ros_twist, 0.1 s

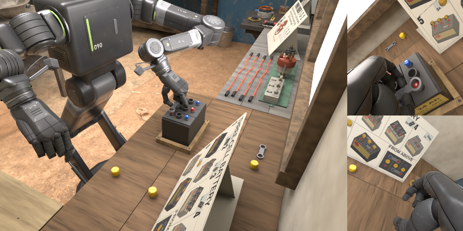R 324 -395 237, 0 0 -100, 100 0 0, 20, tips 15 22 124, 15 72 126, 6 44 74, -10 41 66, -21 39 59. L 352 35 131, 0 0 -100, -99 -13 0, 4, tips 18 -33 106, 18 -59 108, 6 -45 63, -10 -43 56, -22 -42 51. Base. Camera 780 -587 671, -46 65 -61, 81 58 2

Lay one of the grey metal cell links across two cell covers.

right_twist: {linear: {x: 0.000, y: 0.003, z: 0.001}, angular: {x: 0.00, y: 0.00, z: 0.00}}
right_gripper: {position: 0.020}
right_thumb: {thumb_x: 0.000, thumb_y: 0.000, thumb_z: 0.000}
right_index: {index_x: 0.000, index_y: 0.000, index_z: 0.000}
right_middle: {middle_x: 0.000, middle_y: 0.000, middle_z: 0.000}
right_ring: {ring_x: 0.000, ring_y: 0.000, ring_z: 0.000}
right_little: {little_x: 0.000, little_y: 0.000, little_z: 0.000}
left_twist: {linear: {x: -0.002, y: 0.000, z: -0.050}, angular: {x: 0.00, y: 0.00, z: 0.04}}
left_gripper: {position: 0.000}
left_thumb: {thumb_x: 0.000, thumb_y: 0.000, thumb_z: 0.000}
left_index: {index_x: 0.000, index_y: 0.000, index_z: 0.000}
left_middle: {middle_x: 0.000, middle_y: 0.000, middle_z: 0.000}
left_ring: {ring_x: 0.000, ring_y: 0.000, ring_z: 0.000}
left_little: {little_x: 0.000, little_y: 0.000, little_z: 0.000}
cmd_vel: {linear: {x: 0.000, y: 0.000}, angular: {z: 0.00}}
